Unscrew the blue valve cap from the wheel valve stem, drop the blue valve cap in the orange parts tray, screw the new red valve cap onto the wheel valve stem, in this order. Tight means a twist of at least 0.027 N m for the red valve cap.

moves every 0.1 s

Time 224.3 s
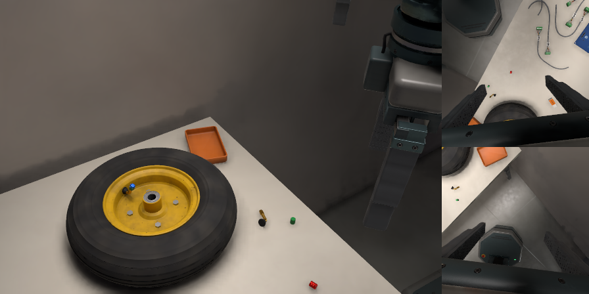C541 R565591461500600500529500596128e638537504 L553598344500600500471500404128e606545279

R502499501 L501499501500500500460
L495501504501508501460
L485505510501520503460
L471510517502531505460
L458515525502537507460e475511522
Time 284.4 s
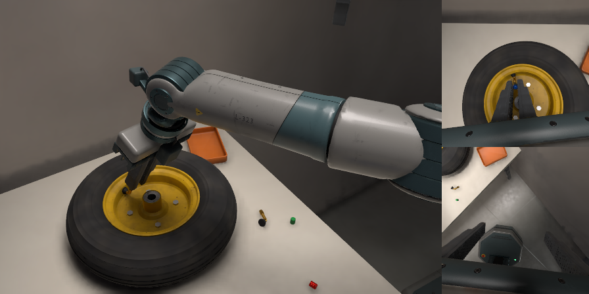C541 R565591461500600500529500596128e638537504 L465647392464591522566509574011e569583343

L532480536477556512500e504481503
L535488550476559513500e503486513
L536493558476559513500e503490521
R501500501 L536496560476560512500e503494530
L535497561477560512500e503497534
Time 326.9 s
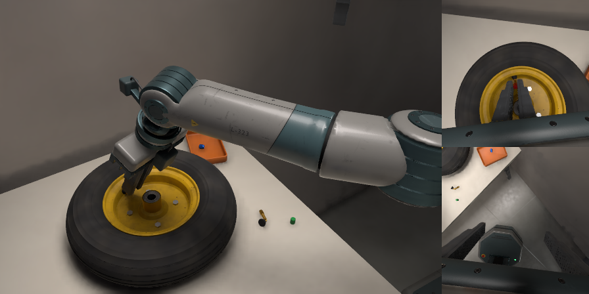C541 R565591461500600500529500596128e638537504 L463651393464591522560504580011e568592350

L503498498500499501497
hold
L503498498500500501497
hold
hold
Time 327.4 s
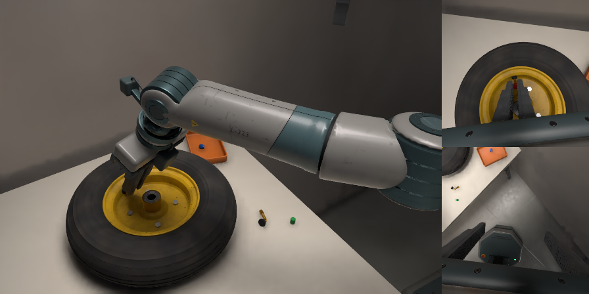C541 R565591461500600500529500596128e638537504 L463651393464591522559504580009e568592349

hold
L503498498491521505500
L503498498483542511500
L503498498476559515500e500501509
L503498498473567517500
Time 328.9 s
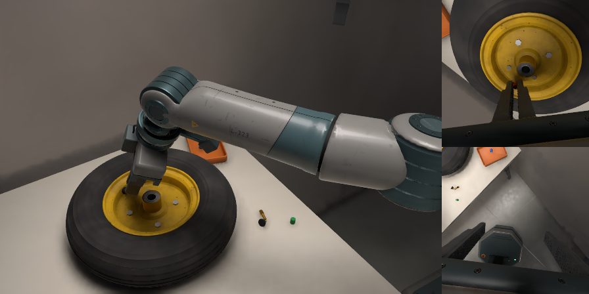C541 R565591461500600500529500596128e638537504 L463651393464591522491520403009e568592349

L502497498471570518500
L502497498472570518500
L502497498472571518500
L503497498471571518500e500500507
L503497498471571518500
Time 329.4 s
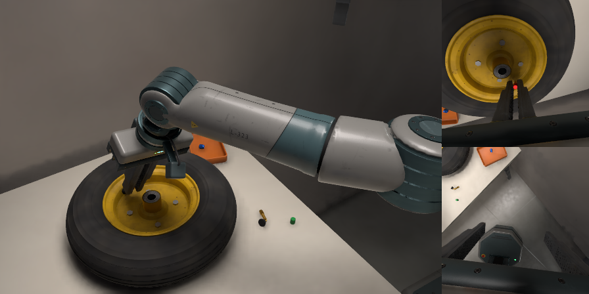C541 R565591461500600500529500596128e638537504 L463651393464591522420483443009e568593349

L503497498471570518500
L503497499472570518500
L503497499472570518500
L503497499472570518500
L503497499471571518500
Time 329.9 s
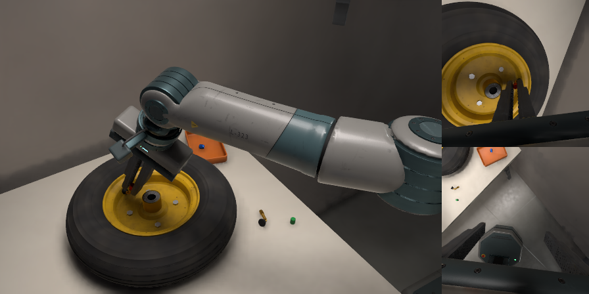C541 R565591461500600500529500596128e638537504 L463651393464591522424458549009e568593348

L503497499471571517500e501501510
Re496500500 L503497499471571517500
L503497499472570517500
L503497498474567517500
L503497498481549513500
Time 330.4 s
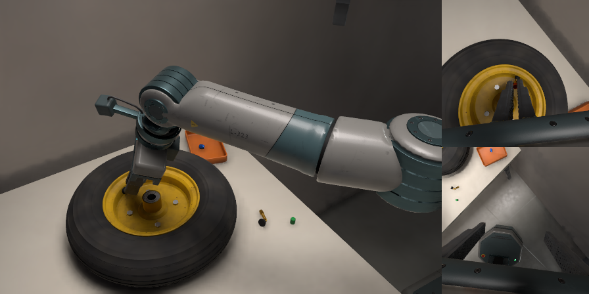C541 R565591461500600500529500596128e638537504 L463651393464591522506479598009e568594350

L503497498488529508500
hold
hold
hold
hold
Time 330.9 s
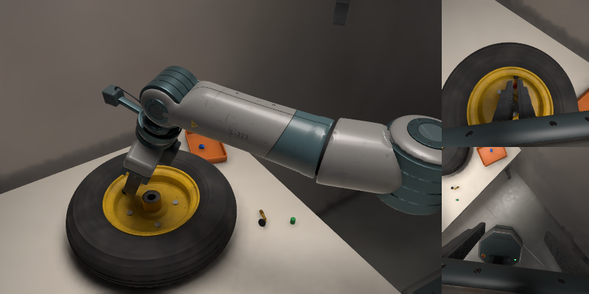C541 R565591461500600500529500596128e638537504 L463651393464591522524487596009e568594349

L504497498500499500508
hold
hold
hold
L503500501502497499500
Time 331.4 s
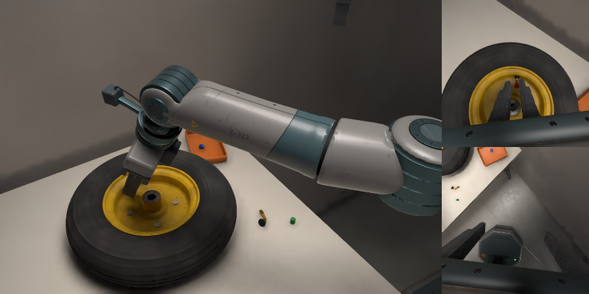C541 R565591461500600500529500596128e638537504 L463651393464591521523486596017e568594349

L503500501509479495500e501500509
L503499500517459490500
L503498499523442486500
L504498499526434484500
L504499499527431484500
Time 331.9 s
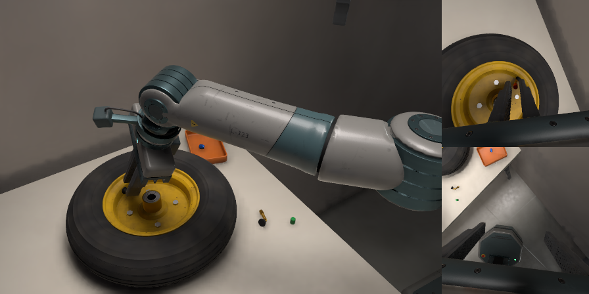C541 R565591461500600500529500596128e638537504 L463651393464591522462464586017e568593350

L504500499527430483500
L503499499528430483500e502500507
L504499500528430483500
L504498500528430483500
L504499500528430483500
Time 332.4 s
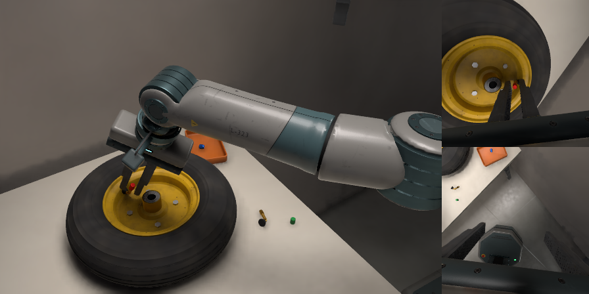C541 R565591461500600500529500596128e638537504 L463651393464591522407463503017e568593350

L503499499528430483500
L504499499528429483500
L504499499528429483500
L504499499528429483500e501501506
L504499500528430483500e502499507
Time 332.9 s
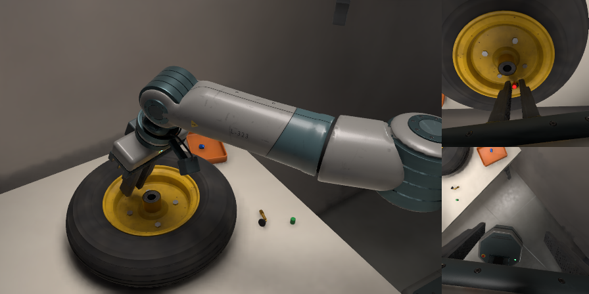C541 R565591461500600500529500596128e638537504 L463651393464591522437493423017e568593350

L503499500528430483500
L503498500528430484500
L503498500528430483500
L504498499528430483500
L504499499529430483500
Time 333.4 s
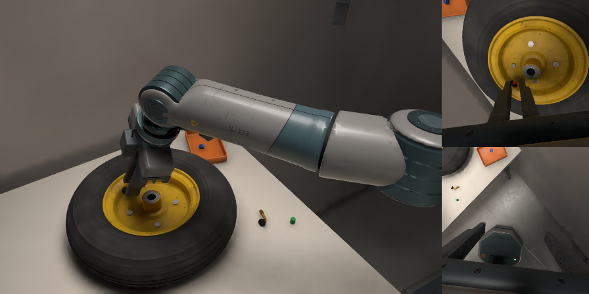C541 R565591461500600500529500596128e638537504 L463651393464591522536535413017e568592351

L504499499528429483500
L504499499528429483500
L504499500528429483500e502500506
L504499500528430484500
L503498499528430484500
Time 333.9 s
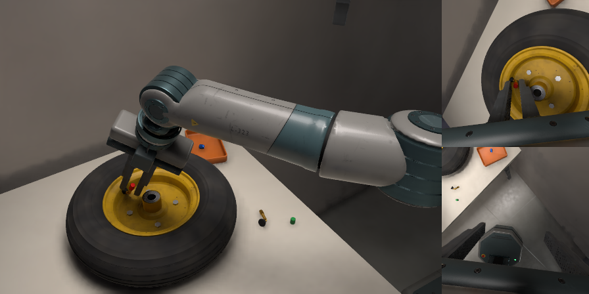C541 R565591461500600500529500596128e638537504 L463651393464591522592538496017e568592350

L503498499528430483500
L503499499529430483500
L504500500527433484500
L504499500520450488500
hold
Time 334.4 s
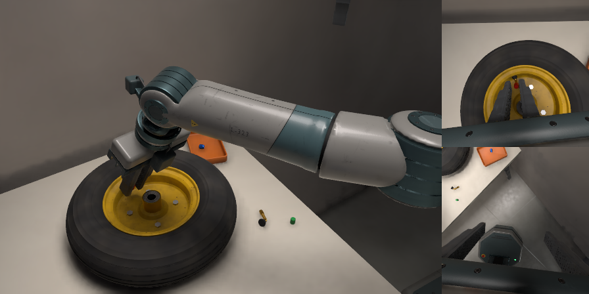C541 R565591461500600500529500596128e638537504 L463651393464591522565507576017e568592350

hold
L504499500502496499493
L503499499
L503499498500499501497
hold
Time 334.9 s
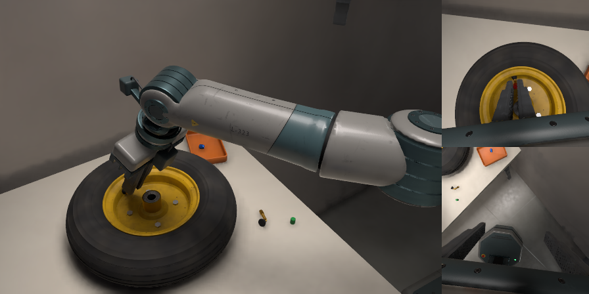C541 R566591462500600500529500596128e638537504 L463651393464591522560504580010e568592351

L503499498500500501497
hold
hold
hold
L503499498491521505500
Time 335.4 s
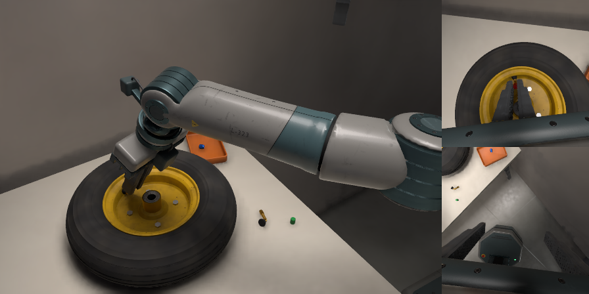C541 R565591461500600500529500596128e638537504 L463651393464590522560504580009e568592349

L503499498482542510500
L503499498475559515500e500501510
L503499498473567517500
L503498498472569517500
L503498498472570517500
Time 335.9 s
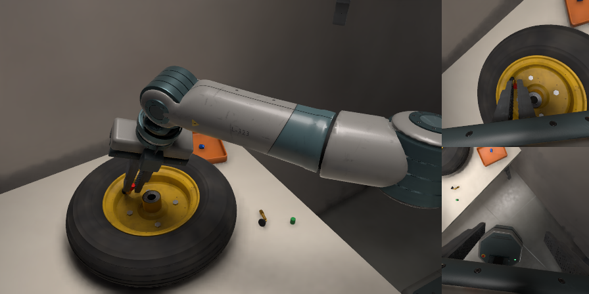C541 R565591461500600500529500596128e638537504 L463651393464591522593532519009e568592350

L503498497471571518500
L503498497471571518500
L503498497471571518500
L502497497471571518500e500502508
L502497498471571518500
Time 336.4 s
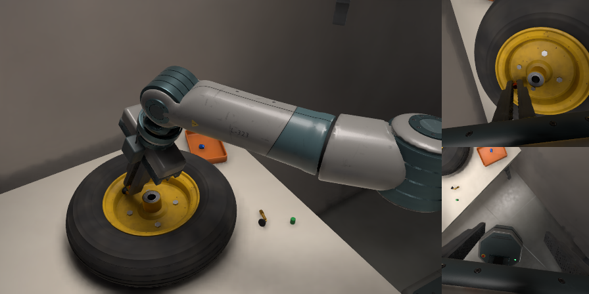C541 R565591461500600500529500596128e638537504 L463651393464591522555540427009e568593349

L502497498472571518500
L502497498472571518500
L502497498471571518500
L502497498471571518500
L502497498471570518500e502499508
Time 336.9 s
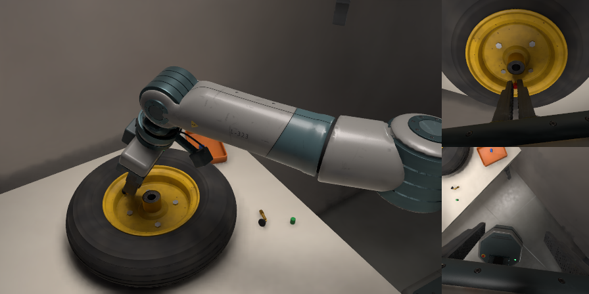C541 R565591461500600500529500596128e638537504 L463651393465591522454504411009e568593349

L502497498472570518500
L502497498472571518500
L502497498472571518500
L502497499471571518500
L503497499471571519500
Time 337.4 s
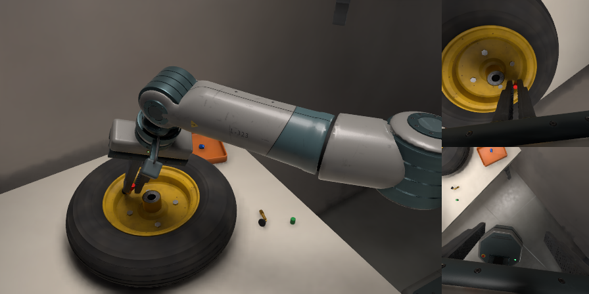C541 R565591461500600500529500596128e638537504 L463651393465591522407469480009e568593350

L503497499472571518500
L503497499472570518500
L503497499472570518500
L503498499472570518500
L503498499472570518500e500500506
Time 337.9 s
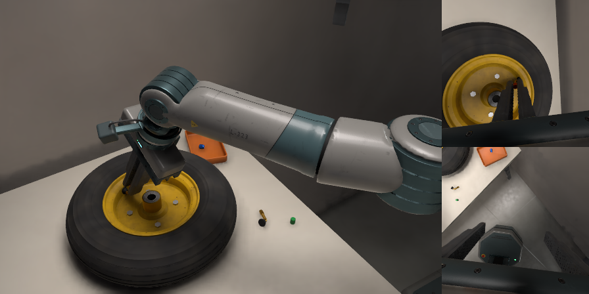C541 R565591461500600500529500596128e638537504 L463651393464591522452462579009e568594349

L503498499472570517500
L503498499473567517500
L503498498480550512500
hold
hold
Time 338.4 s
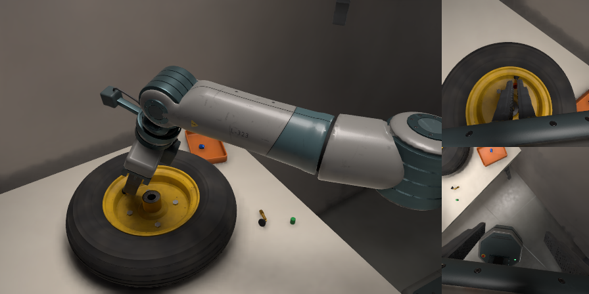C541 R565591461500600500529500596128e638537504 L463651393464591522522485596009e568593350

L504498498498504502500
hold
hold
hold
hold
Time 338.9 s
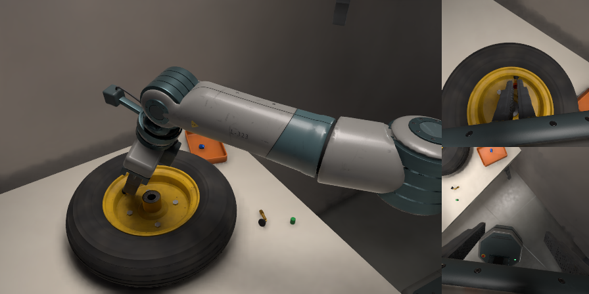C541 R565591461500600500529500596128e638537504 L463651393464590522525487596009e568593348

L503498498500499500508
hold
hold
L504499501
L504499501501497499500
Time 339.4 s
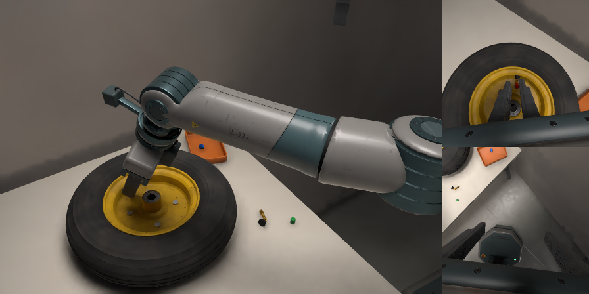C541 R565591461500600500529500596128e638537504 L463651393464591522524487596017e568593349

L504499501508479495500
L503499500517459490500
L503499499523442486500
L503499499526434484500
L504499500527431483500
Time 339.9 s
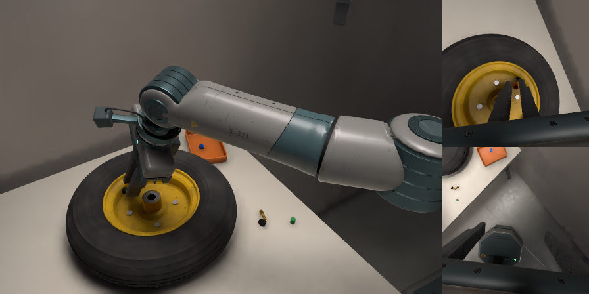C541 R565591461500600500529500596128e638537504 L463651393464591522463465586017e568593350

L504499500528430483500e501500507
L504499499528430483500e501499505
L503499498528430483500
L504499499528430483500
L504499500528429483500
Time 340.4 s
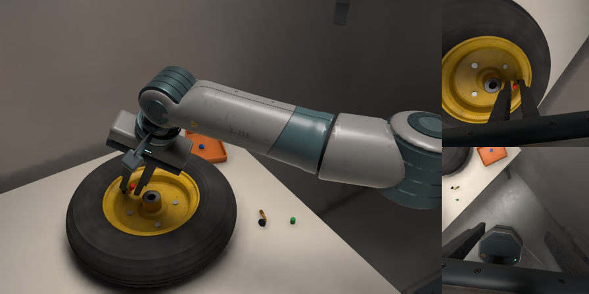C541 R565591461500600500529500596128e638537504 L463651393464591522407462504017e568593351

L504499500528429483500
L504499499528429483500
L504499499528430483500
L504499499528430483500
L504499500528430483500e502501506
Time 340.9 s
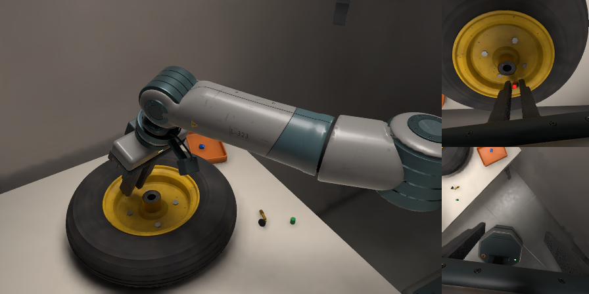C541 R565591461500600500529500596128e638537504 L463651393464591522443497418017e568593350

L503499499528429483500e502499508
L503499499528429483500
L503498500528429483500
L504498500528430483500
L504499500528430483500
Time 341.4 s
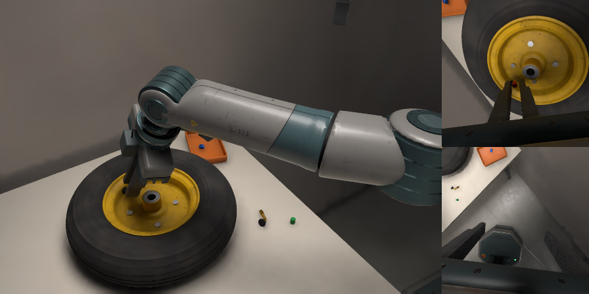C541 R565591461500600500529500596128e638537504 L463651393464591521527532409017e568592352

L504499500528430484500
L504499499528430484500
L504499499528429484500
L503499499529429483500e502500507
L503499500529429483500
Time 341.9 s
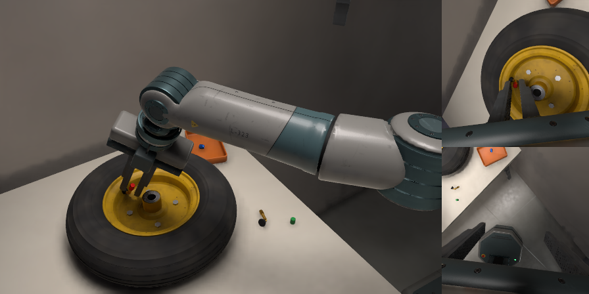C541 R565591461500600500529500596128e638537504 L463652393464591521591539485017e568593350

L503498500529430483500
L503497500528430483500
L504499499527433484500
L504499499520450488500
hold
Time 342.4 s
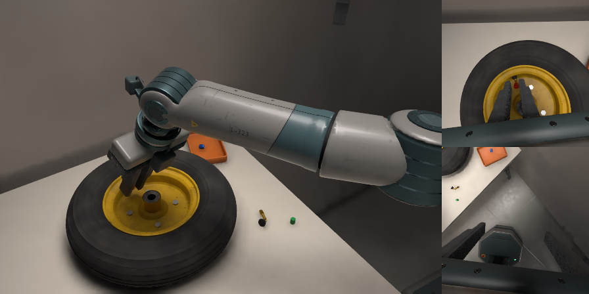C541 R565591461500600500529500596128e638537504 L463652393464591522568509573017e568592351

hold
L504499499501496499493
L504499500
L503499499500499500497
hold
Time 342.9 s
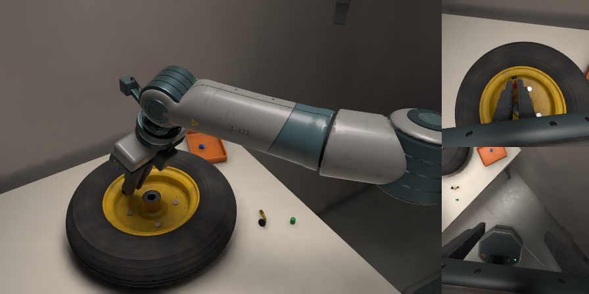C541 R565591462500600500529500596128e638537504 L463651393464591522560504580010e568592351

L503499498500500501497
hold
hold
hold
hold
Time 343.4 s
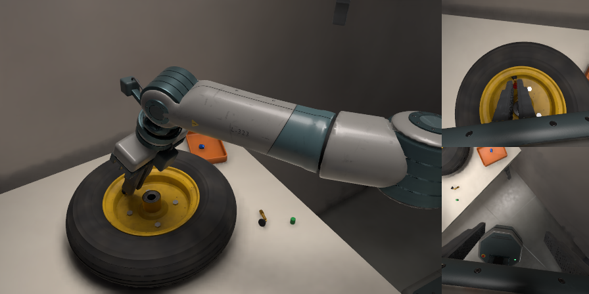C541 R565591461500600500529500596128e638537504 L463651393464591522560505580009e568592350

hold
L503499498492521505500
L503499498483542510500
L503498498476559515500
L503498498473566517500
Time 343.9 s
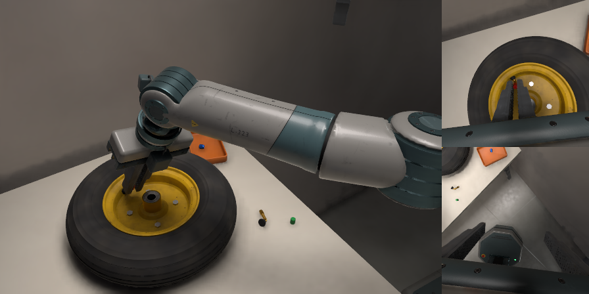C541 R565591461500600500529500596128e638537504 L463651393464591522585523547009e568592350

L503498498472569517500
L503498498471570517500e502501510
L503498498471571517500
L503498498471571518500
L503497498472571518500
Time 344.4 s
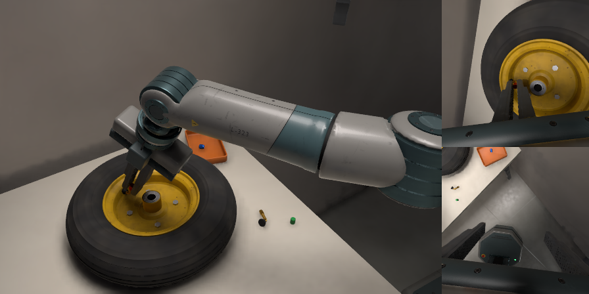C541 R565591461500600500529500596128e638537504 L463652393464591522576542450009e568592350

L503497498472571518500
L503497498471571518500
L503497498471571518500
L503497498471571518500
L503497498471571517500e502500513
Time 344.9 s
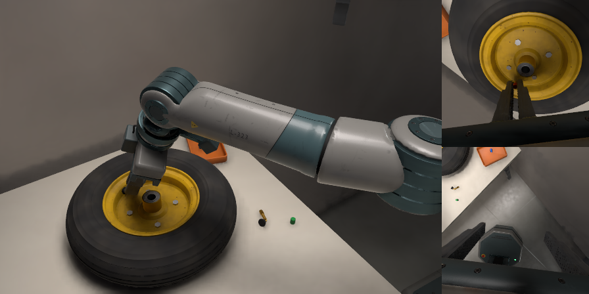C541 R565591461500600500529500596128e638537504 L463652393464591522500524403009e568593349

L503497498471570517500
L503497498472570518500
L503497498472570518500
L503497498472570518500
L503497498471570518500
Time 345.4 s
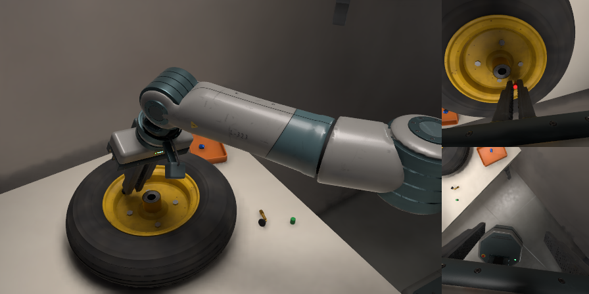C541 R565591461500600500529500596128e638536504 L463652393464591522415478452009e568593348

L503497498471570518500
L503497498471570517500
L503497498472571517500
L503497499472571517500
L503497499472571518500e501500508
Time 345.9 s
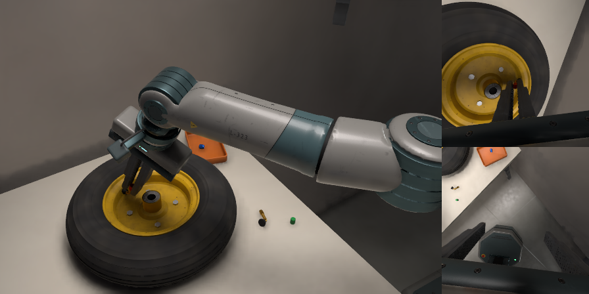C541 R565591461500600500529500596128e638536504 L463652393465591522424458550009e568594350

L503497498472570518500
L503497498472570518500
L503497498472570518500
L503497498473567517500
L503497498480549513500
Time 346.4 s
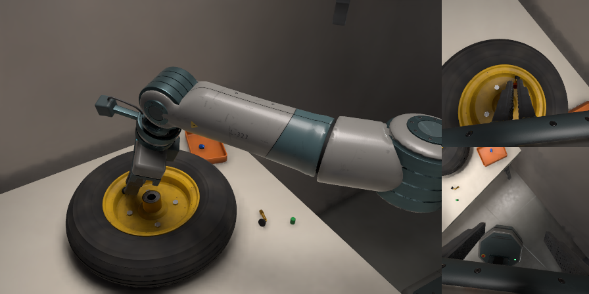C541 R565591461500600500529500596128e638537504 L463652393464591522507479598009e568593350

L503497498488529508500
hold
hold
hold
hold
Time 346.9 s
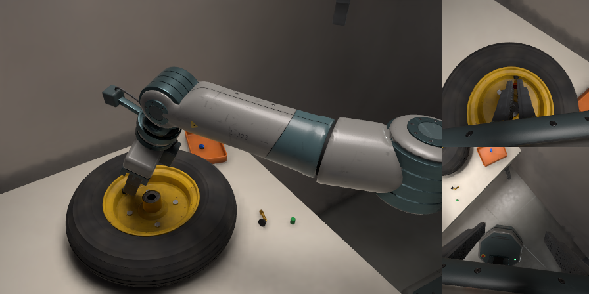C541 R565591461500600500529500596128e638537504 L463652393464591522525487596009e568594349

L503497498500499500508
hold
hold
hold
L504500500501496499500
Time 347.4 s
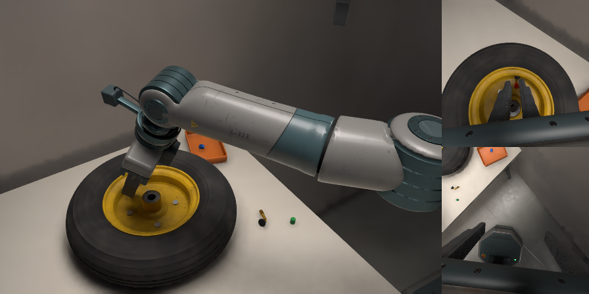C541 R565591461500600500529500596128e638537504 L463651393464591522524487596017e568593350

L504500500508479495500
L504500500517459490500
L504499500523442487500e499500505
L503499499526434485500e501499504
L503498499527431484500
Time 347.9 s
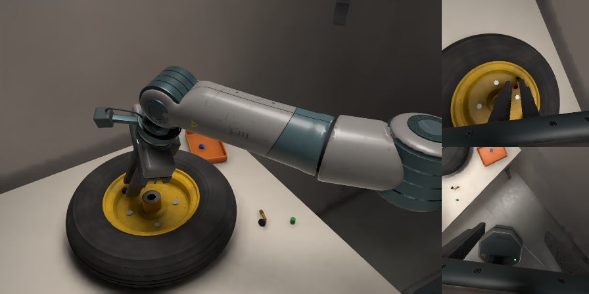C541 R565591461500600500529500596128e638537504 L463651393464591521463465586017e568593350

L504499499528430483500
L504499500528430483500
L504499500528430483500
L503499499528430483500
L504499499528430483500
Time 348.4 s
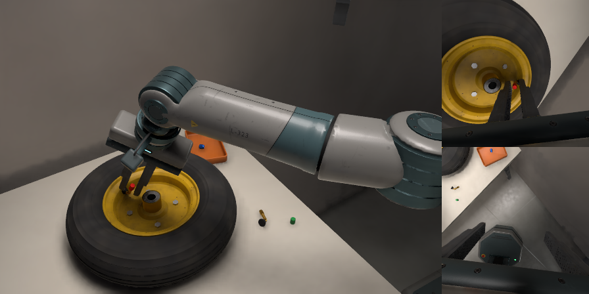C541 R565591461500600500529500596128e638537504 L462651393464591522407462504017e568593351

L504499500528430483500
L504499500528430483500e501500504
Re497502498 L504499499528430483500e501499504
L504499499528430483500
L504499499528429483500
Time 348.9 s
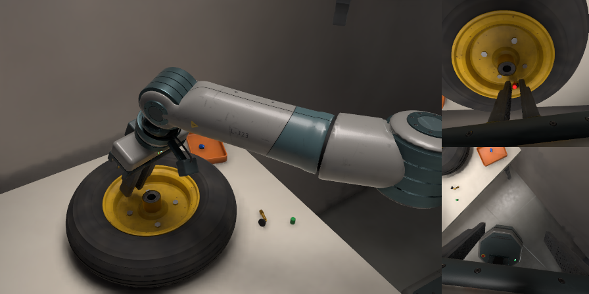C541 R565591461500600500529500596128e638537504 L463652393464591522443497418017e568593351

L503498500528429483500
L504498500528430483500
L504499500528430483500
L504499499528430483500
L504499499528430483500
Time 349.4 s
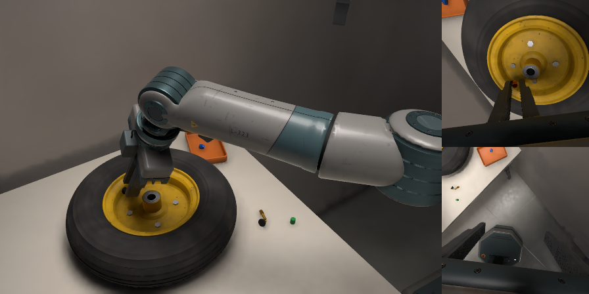C541 R565591461500600500529500596128e638537504 L462651393464591522535535413017e568593352

L504499499528430483500e501500503
L504499499527433484500e500499503
L504499499520450489500
hold
hold
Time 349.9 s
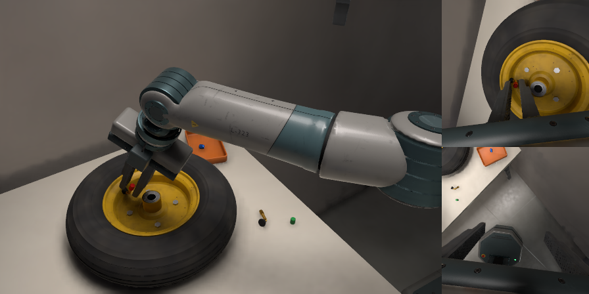C541 R565591461500600500529500596128e638537504 L463652393464591522585542469017e568592350

L504499500502496499493
L503499500
L503499500500500500496
L503499500500500500500
L503498500500500500497
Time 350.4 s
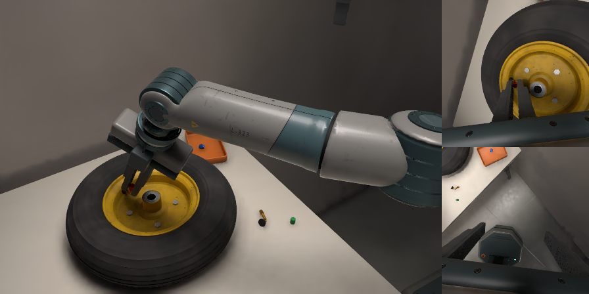C541 R565590461500600500529500596128e638537504 L463652393464591522586541471010e568592350

hold
hold
hold
hold
L503498500492521506500
